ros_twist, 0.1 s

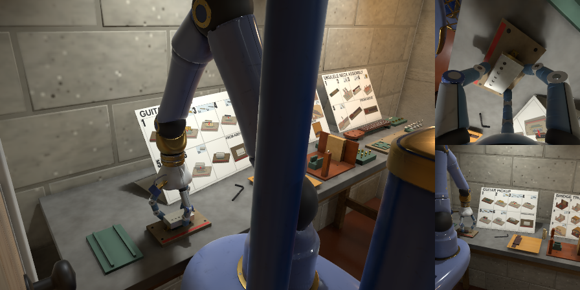R 370 68 41, -5 -1 -100, 100 8 -5, 61, tips 0 -42 147, 32 20 146, -32 19 146. Base. Camera -266 368 529, 77 -52 -38, -55 -83 2

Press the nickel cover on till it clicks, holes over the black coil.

twist: {linear: {x: 0.000, y: 0.000, z: 0.000}, angular: {x: 0.00, y: 0.00, z: 0.00}}
gripper: {position: 0.065}
thumb: {thumb_x: 0.000, thumb_y: 0.000, thumb_z: 0.000}
index: {index_x: 0.000, index_y: 0.000, index_z: 0.000}
middle: {middle_x: 0.000, middle_y: 0.000, middle_z: 0.000}
cmd_vel: {linear: {x: 0.000, y: 0.000}, angular: {z: 0.00}}
